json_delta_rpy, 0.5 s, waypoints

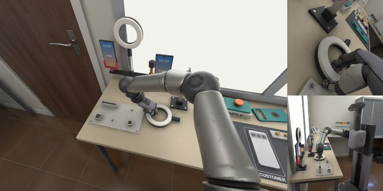R 495 -108 813, 0 0 -100, -45 -89 0, 20, tips 13 22 104, 20 55 105, 5 54 105, -9 34 52. Base. Head -10 48. Camera 129 -15 1361, 66 -12 -74, -17 -98 0

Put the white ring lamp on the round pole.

{"arm": {"position": {"x": 0.7, "y": -3.8, "z": 62.5}, "rotation": {"roll": 1.5, "pitch": -0.7, "yaw": -1.5}, "grip": 0.06, "thumb": {"thumb_x": 1.0, "thumb_y": 10.8, "thumb_z": -2.9}, "index": {"index_x": -0.7, "index_y": -5.1, "index_z": -1.3}, "middle": {"middle_x": -0.2, "middle_y": -5.1, "middle_z": -2.0}, "ring": {"ring_x": 0.0, "ring_y": 0.0, "ring_z": -3.3}}, "base": {"forward": 0.0, "left": 0.1, "turn_left": 0.0}, "head": {"pan": 0.2, "tilt": 0.0}}
